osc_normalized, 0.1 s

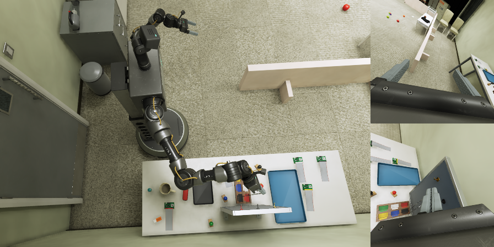R 599 -718 488, 60 -58 -55, -9 -73 67, 2. L 396 485 329, 90 -11 -41, 0 -97 26, 110. Base. Camera 212 -706 1754, 2 31 -95, 99 -11 -2

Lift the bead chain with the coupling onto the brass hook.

[0.000, 0.000, 0.000, 0.000, 0.000, 0.000, 1.00, 0.000, 0.000, 0.000, 0.000, 0.000, 0.000, -1.00, 0.000, 0.000, 0.000]
